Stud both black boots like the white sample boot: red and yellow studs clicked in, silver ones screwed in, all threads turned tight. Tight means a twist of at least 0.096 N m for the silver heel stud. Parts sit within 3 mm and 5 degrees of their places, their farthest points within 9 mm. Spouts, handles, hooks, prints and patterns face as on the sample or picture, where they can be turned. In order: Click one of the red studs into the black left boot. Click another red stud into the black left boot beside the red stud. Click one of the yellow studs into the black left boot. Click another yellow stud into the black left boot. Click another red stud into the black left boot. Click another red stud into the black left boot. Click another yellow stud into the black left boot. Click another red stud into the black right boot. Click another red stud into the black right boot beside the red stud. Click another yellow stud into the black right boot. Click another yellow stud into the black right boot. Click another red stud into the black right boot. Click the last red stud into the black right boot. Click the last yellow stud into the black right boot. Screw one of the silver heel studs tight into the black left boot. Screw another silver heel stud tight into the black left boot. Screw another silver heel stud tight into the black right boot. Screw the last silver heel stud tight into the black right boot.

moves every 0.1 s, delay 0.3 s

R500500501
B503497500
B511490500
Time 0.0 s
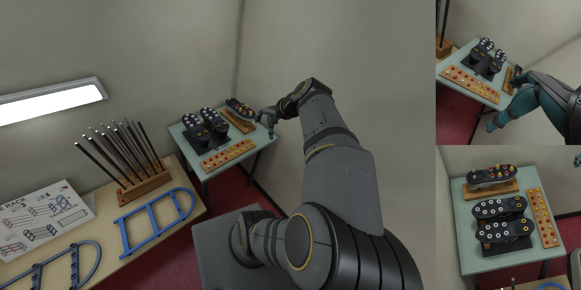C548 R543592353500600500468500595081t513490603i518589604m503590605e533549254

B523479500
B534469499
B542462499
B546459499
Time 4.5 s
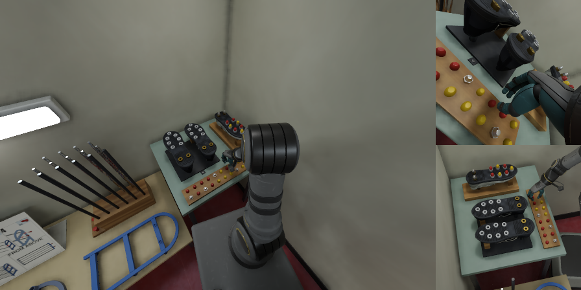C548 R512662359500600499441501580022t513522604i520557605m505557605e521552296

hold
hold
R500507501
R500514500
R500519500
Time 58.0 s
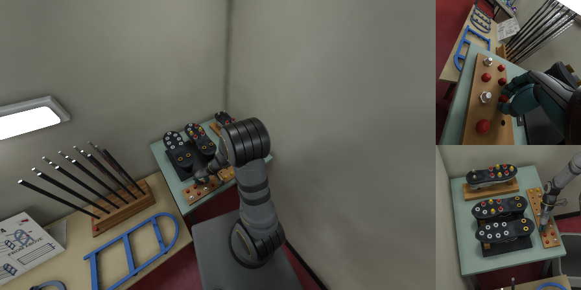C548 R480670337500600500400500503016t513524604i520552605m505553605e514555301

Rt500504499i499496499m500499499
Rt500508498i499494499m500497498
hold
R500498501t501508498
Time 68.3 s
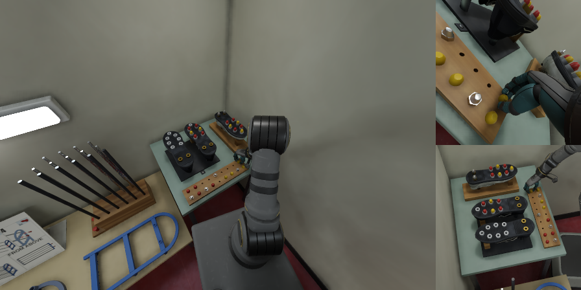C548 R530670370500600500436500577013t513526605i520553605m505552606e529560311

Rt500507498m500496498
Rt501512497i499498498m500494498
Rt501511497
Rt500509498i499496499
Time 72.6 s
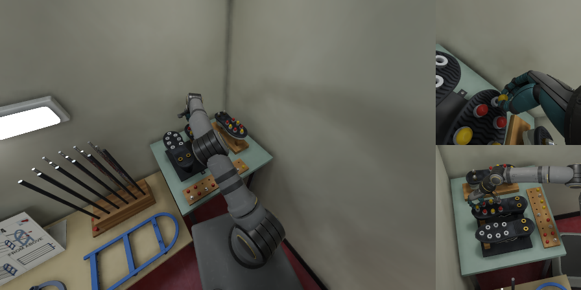C548 R459635415500600500456500590010t513528604i520552605m505550606e495580318

hold
hold
hold
Rt499508497i500496499m500495498
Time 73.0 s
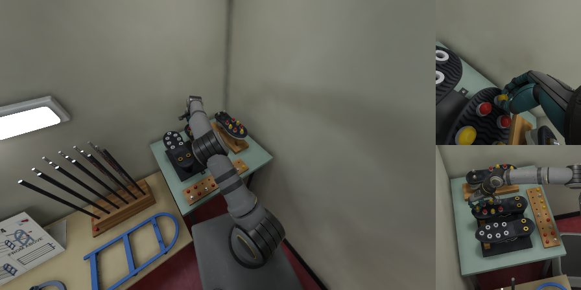C548 R459638415500600500457500590010t513528604i520552605m505550606e495580318

R500499500500499500500t500503499i500499499m500498499
Rt500499500i500501500m500501500
Rt500499500i500502500m500501500
R500497500t500498500i500502500m500502500
R500494501t500498500i500503500m500502500
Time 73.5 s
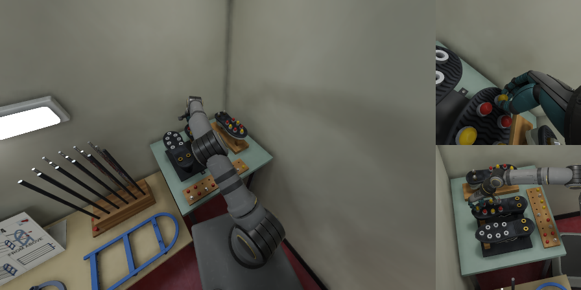C548 R459638415500600500456500590011t513527604i520552605m505551606e495580318

R500491501t500496500i500504500m500504500
R501490500t500504500i500498501m500496500
R501493500500501500500t500506500m500494500
Rt500506500i500495500m500494499
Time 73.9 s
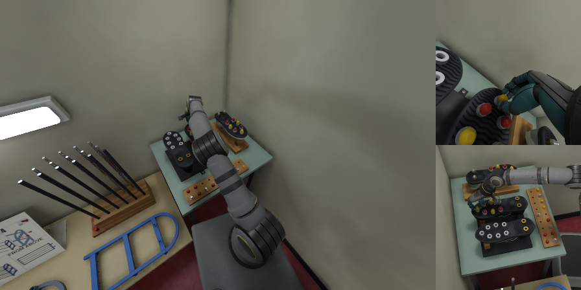C548 R459637415500600500456500590016t513525605i520555605m505553606e495580318

R500500500t500505500i500493500m500493499
Rt500505500i500494500m500494500
R501502500t500505500i500494500
R501503500t500505500i500493500m500500499
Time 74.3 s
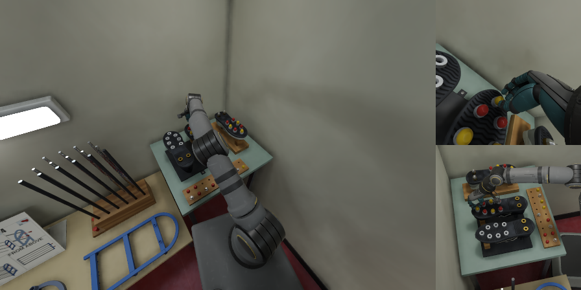C548 R459635415500600500457500590008t513530605i520552606m505548606e495580318

R501506500t500506498i499495499m500496498
R500509500t501509496i498494497m500493497
R500513500t501510496
R500516499t501508497i499496498
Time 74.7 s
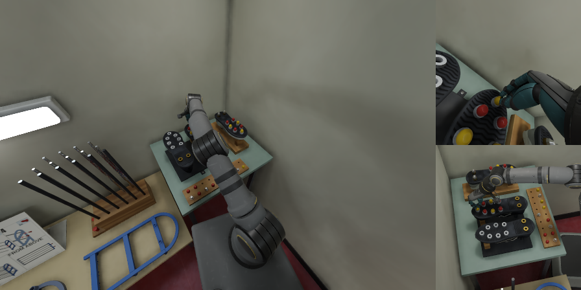C548 R459635415500600500457500590000t513534605i521545606m505545606e495580318

R499517499t500507498i499497499m500495498
R499519499
R499519499
hold
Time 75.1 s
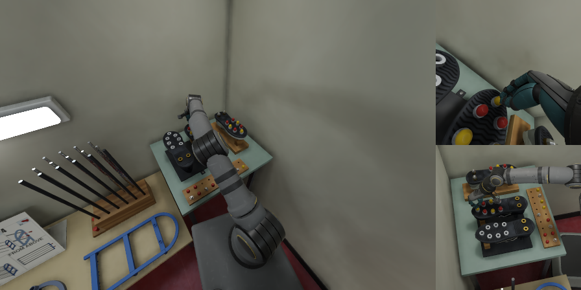C548 R459636416499600502457498590000t513536604i520543605m505544605e495580319

hold
R499509499t500506498i499497499
R499500499497499499500t500501499i500501500m500499499
R499490497498496499500t499492500i501508500m500507500
R500482493499492500500t499496500i500503500m500502499
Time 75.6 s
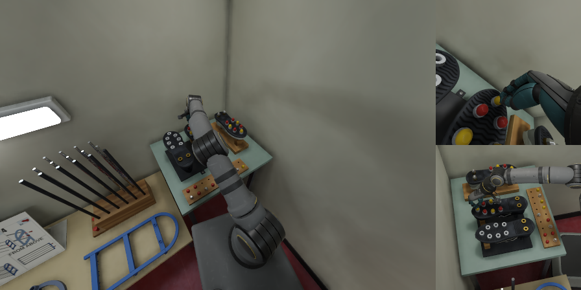C548 R459636416499600502457498590000t513536604i520544605m506544605e495580319

R502479484500486500500t500491501i500507500m500508500e507481491
R505483477500482500500t500488500i500510500m500510500
R505491470500478500500t500490500
R505496466500477501500t500493500
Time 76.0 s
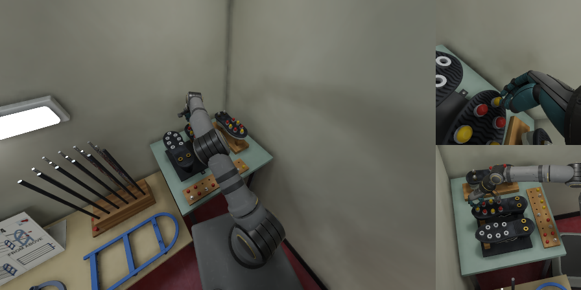C548 R459631413500600500450500586005t513531604i520549605m506548605e497577317

R507499463499476500500
R507500461499476500500
R507500457499476500500
R508500453500477500500
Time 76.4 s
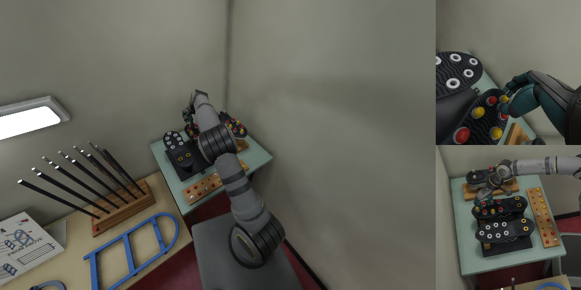C548 R461629402500600500428499570024t513521604i520558605m506558605e502567311

R509499446500477500500
R510499440499477500500
R510500435499479500500
R511501433499481499500
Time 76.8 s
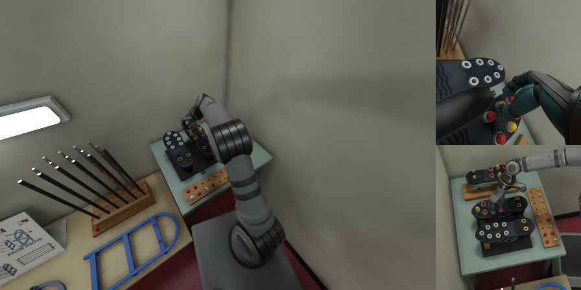C548 R464629386500600501412499547025t513521604i520558605m506558605e509559304

R511504432499484499500
R511508432499487499500
R511516434499490500500
R510523436499493500500
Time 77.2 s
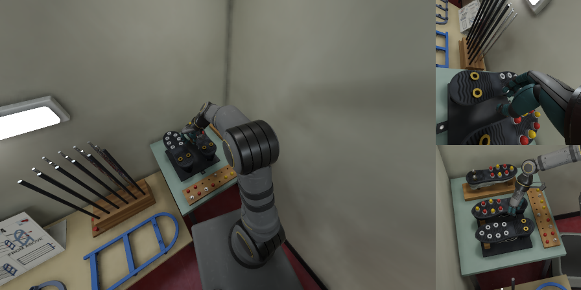C548 R467629366500600501404500527025t513521604i520558605m506558605e515552295

R509535444499495500500
R508546454499496500500
R505557468
R504561481
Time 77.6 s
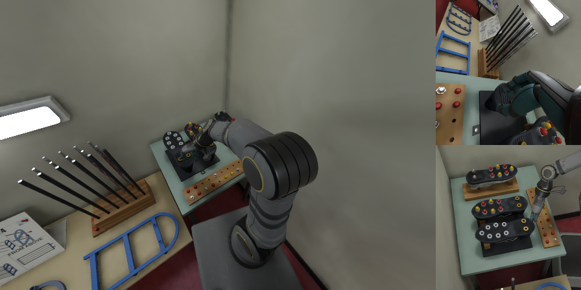C548 R470635343500600501401499516025t513521604i520558605m506558605e523547282

R502556491
R502545497
R501528500
hold
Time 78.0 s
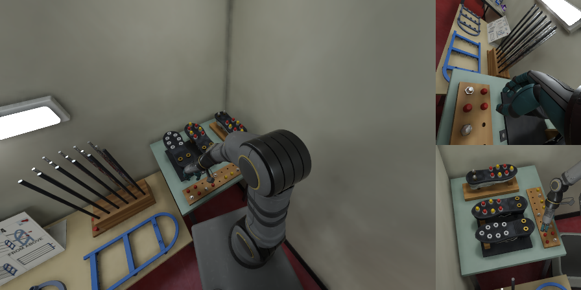C548 R472656332500600500401500513025t513521604i520558605m506558605e520549287

hold
R500499500
hold
R500500500e496500499
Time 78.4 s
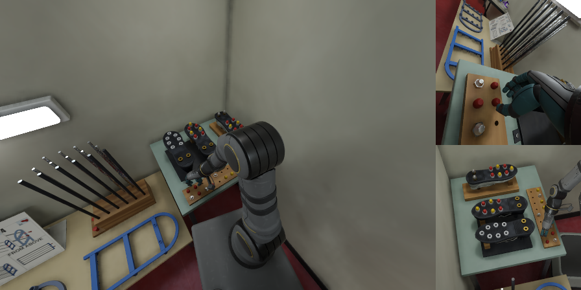C548 R472664331500600500401500513025t513521604i520558605m506558605e516551292

R500506501
R501513501
R501518501
R501517500t500503500i500498500m500497500
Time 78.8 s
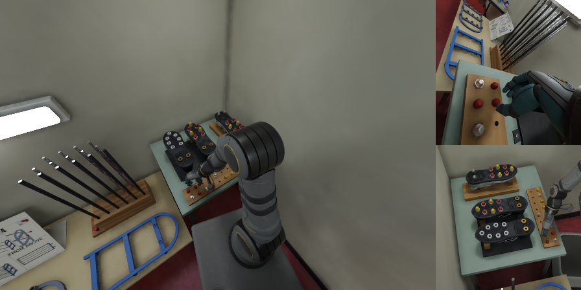C548 R472664331500600500401500513025t513521604i520558605m506558605e515551292

R501511500t500505500i500496500m500495500
Rt500505500
R500501501t500504500i500496500m500495500
Rt500504500i500496500m500495500
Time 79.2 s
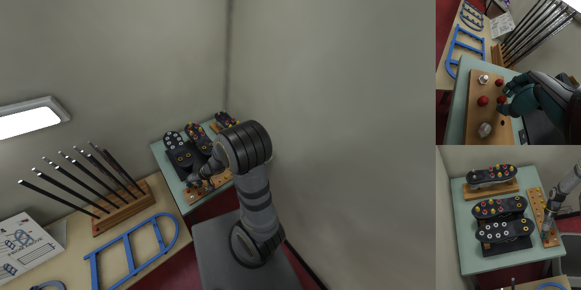C548 R472670331500600500401500513021t513523604i520557605m506556605e512554297

Rt500504500i500496500m500495500
Rt500499500i500496500m499500500
Ri500495500m500501500
Rt500502499i499500500m500498499
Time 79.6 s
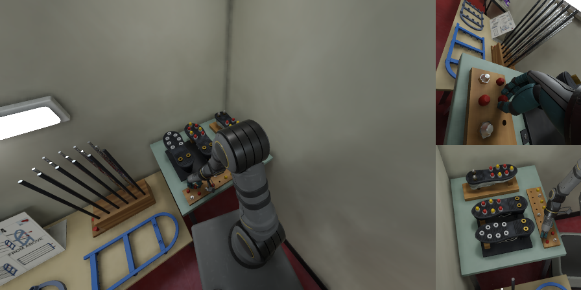C548 R472670331500600500401500513013t513526605i520552605m506551606e512554297

Rt500508498i499499499m500495498
Rt501512497i499498499m500494498
Rt501510498i499497499
R501498500i499496499
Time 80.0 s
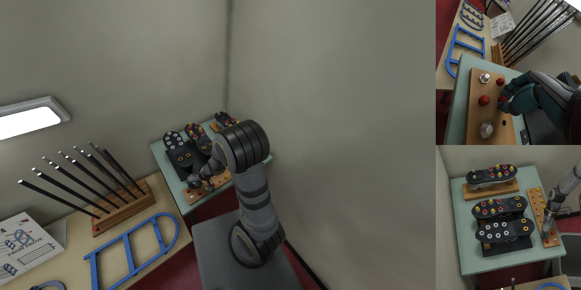C548 R472670331500600500401500513013t513525604i520550606m506551605e512554297

R501489500
R501478500
R500460501500502500500
R500447501500504500500
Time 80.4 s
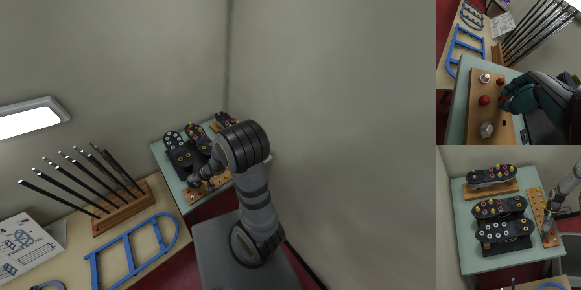C548 R472669331500600500401500513011t513527605i520551605m506550605e513554296

R498437505500506500500
R496435511500507500500t500510497m499494498
R490441525500508500500t500511496i499495498m499494497
R484450538499508499500t501512496m499493497
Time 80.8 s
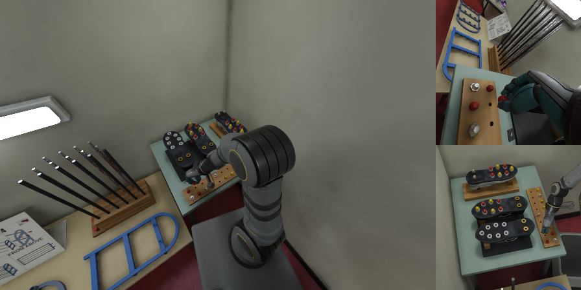C548 R472653332500600500401500517011t513527605i520551605m506550605e521548284

R478465551499507499500
R475476559499507500500
R474485562500507500500
R473489563500507501500
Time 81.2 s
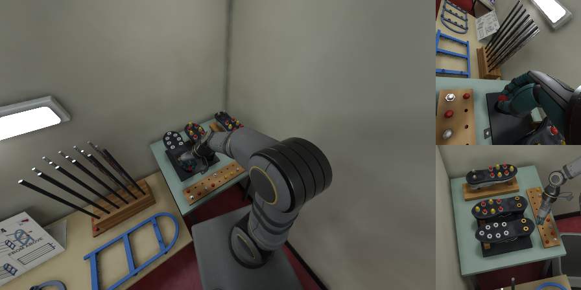C548 R467635343500600500403500525010t513527604i520550605m505550605e524547280

R473492563501507501500
R474496561501507501500
R480507548501506500500
R487516532
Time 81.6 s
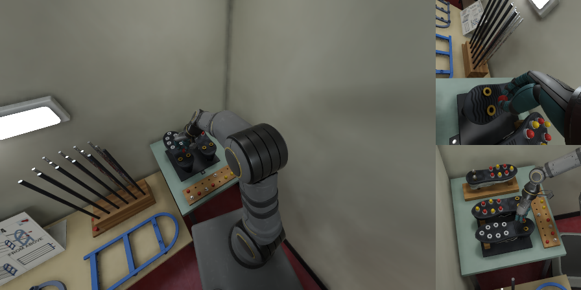C548 R458630364500600499406501533010t513527604i520550605m505550605e514552294

R493516515500502501500
R498509506
hold
hold
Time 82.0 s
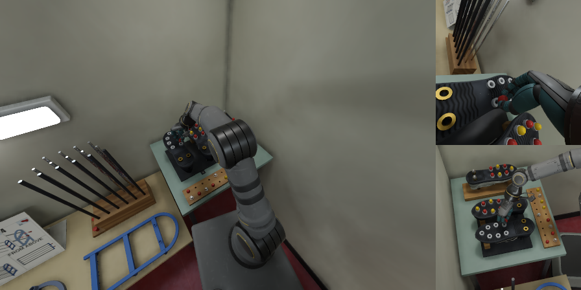C548 R452633377501600500407501538010t513527604i520550605m505550605e508558302

Rt500512496
R500501500
R500504501
R500509501
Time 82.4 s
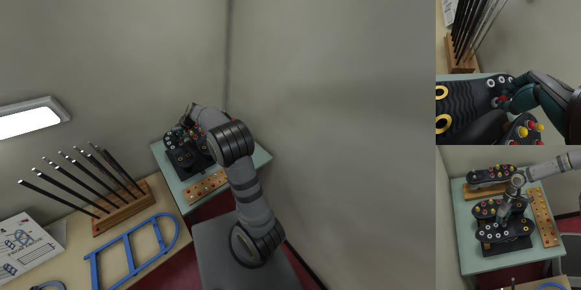C548 R452634378500600500408500538010t513527604i520550605m505550605e507559304

R501510501
R501510500
hold
hold
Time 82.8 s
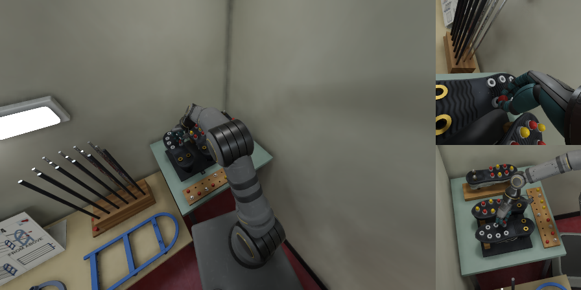C548 R452636378500600500408500538010t513528604i520550605m505550605e507560305

R500500501
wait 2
Rt500509498i500496499m500495498
Rt500503499i500499499m500498499
Rt500499500i500501500m500501500
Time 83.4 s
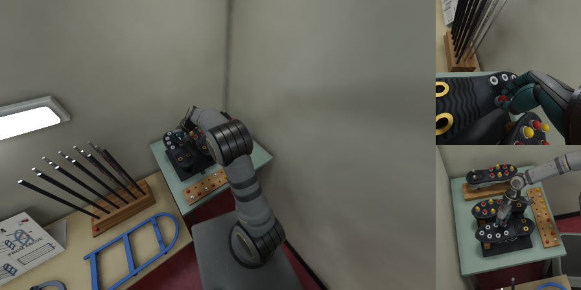C548 R451638378500600500408500538010t513527604i520550605m505550605e507560305

Rt500499500i500502500
R501497500t500499500i500502500m500502500
R501495500t500498500i500503500m500503500
R501491500t500496500i500504500m500504500
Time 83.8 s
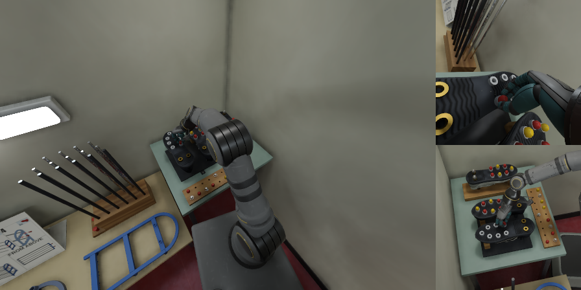C548 R451638378500600500408500538013t513526605i520552605m505551605e507560305

R500490500t500504500i500498501m500497500
Rt500506500m500495500
Ri500496500
R501501500t500506500i500493500m500494500
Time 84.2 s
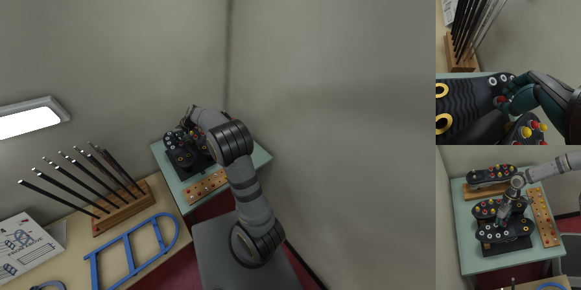C548 R451635378500600500408500538018t512524605i520555605m505554605e507560304

Rt500505500i500494500m500495500
R501502500t500505500i500494500m500495500
R501502500i500495499m500499499
R501505500t501507497i499496498m500496497
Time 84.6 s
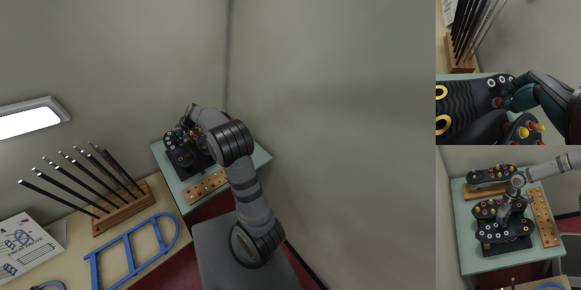C548 R451635378500600500408500538003t513531605i520548606m505547606e507559304

R501509500
R501512500m500496498
R501514500
R501515500
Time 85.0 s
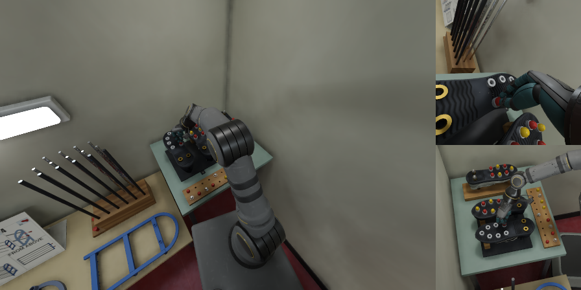C548 R451635378499600500408499538000t513533604i520543604m505546605e507560305

R501516500e495505502
hold
hold
hold
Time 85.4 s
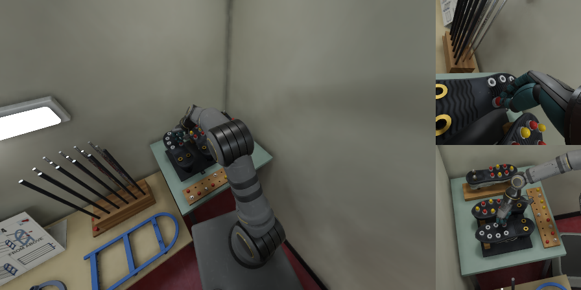C548 R451636378499600501408499538000t513534604i520544604m505546604e507560305

hold
R501507500t500504499i500501500m500497500
R501498499t500497501i500506501m500503501
R502488496499499499500t500490501i501511501m500509501
R503480490500498499500t500495501i500506501m500504501
R507478475500496500500t500491500i500507500m500507500
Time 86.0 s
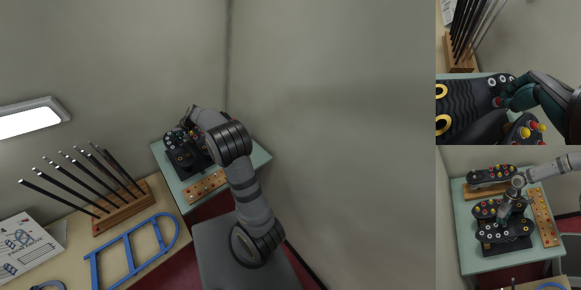C548 R451636378499600501408499538000t513534604i520544604m505547604e506560305

R511485458500493500500t500493500i500506500m500506500
R513494445499491500500
R514500439500491500500
R514507438500491500500
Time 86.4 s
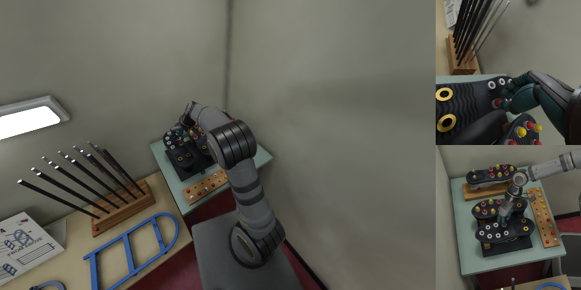C548 R453630373500600500407500536015t513526604i520553605m505554605e510555298

R515513439499491500500
R514522442499490499500
R514530446499490499500
R512539452499490500500
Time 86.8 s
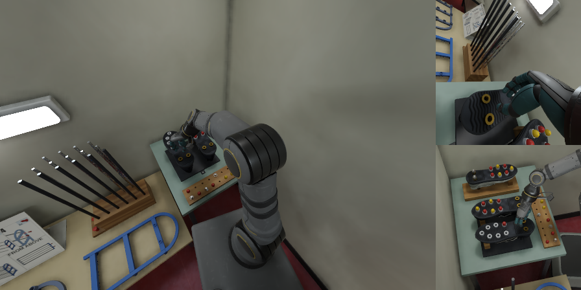C548 R458630352500600501403499526024t513521604i520558605m505558605e519548285

R510546459499491500500
R508552469499491500500
R505555479500491500500
R504550489500493500500
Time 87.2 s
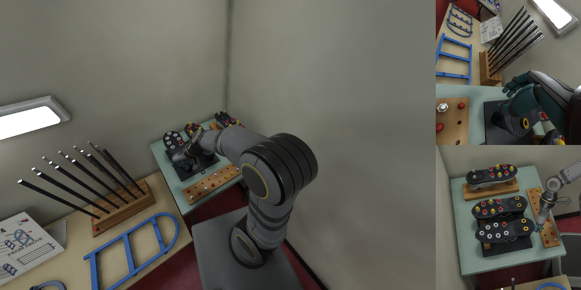C548 R462641333500600500401500514025t513521604i520558605m505558605e522547281

R502540496500495500500
R501524499
hold
hold
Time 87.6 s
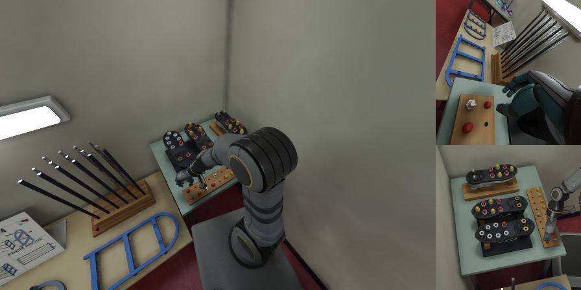C548 R464659326500600500400500505025t513521604i520558605m505558605e515550290

hold
R500506501
R500513501
R501518501
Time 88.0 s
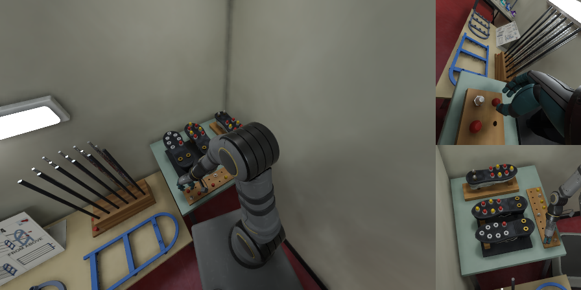C548 R464663326500600500400500503025t513521604i520558605m505558605e514551292

R501517500t500503500i500497500m500497500
R501511500t500505500i500495500m500495500
Rt500505500i500495500m500495500
Rt500504500i500495500m500495500
